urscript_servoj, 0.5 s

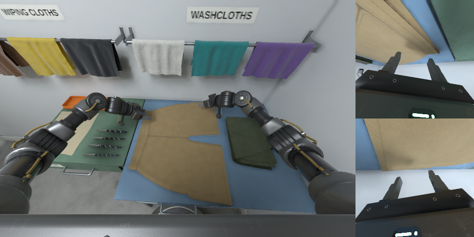R joints 50 25 -46 70 -43 -32 63, 742 -182 866, 64 32 -70, -44 90 1, 70. L joints 50 35 -49 80 -57 -15 55, 648 194 859, 41 -53 -74, 80 61 0, 70. Torso joints 760. Base. Head 0 50. Camera 127 0 1451, 64 0 -77, 0 -100 0
servoj([0.8813, 0.4309, -0.8087, 1.2165, -0.7419, -0.5654, 1.0908]) # right
rq_move(93) # right
servoj([0.8668, 0.6150, -0.8615, 1.4007, -0.9944, -0.2571, 0.9637]) # left
rq_move(93) # left
set_torso([0.760])
set_base([0.000, 0.000, 0.0000])
set_head([0.0008, 0.8809])

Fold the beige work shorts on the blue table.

servoj([0.9630, 0.4788, -0.8477, 1.1135, -0.8974, -0.4679, 1.1007]) # right
servoj([0.8663, 0.6160, -0.8610, 1.4045, -0.9956, -0.2581, 0.9661]) # left
set_base([0.000, 0.000, 0.0004])
